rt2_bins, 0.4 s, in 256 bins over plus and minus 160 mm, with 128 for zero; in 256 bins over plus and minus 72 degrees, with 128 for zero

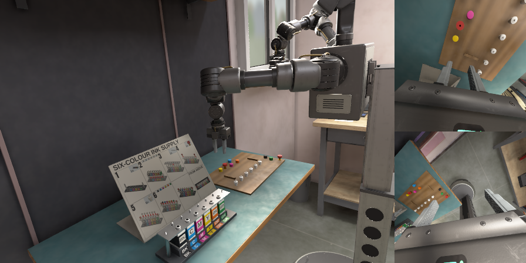R 420 -280 431, 0 -1 -100, -42 -91 0, 110. L 531 245 149, 0 0 -100, -99 -14 0, 38. Base. Camera -133 1209 606, 61 -74 -28, -78 -61 -10

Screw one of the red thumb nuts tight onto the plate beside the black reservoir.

0 128 128 128 128 128 128 0 148 78 82 129 128 132 167 128 128 128
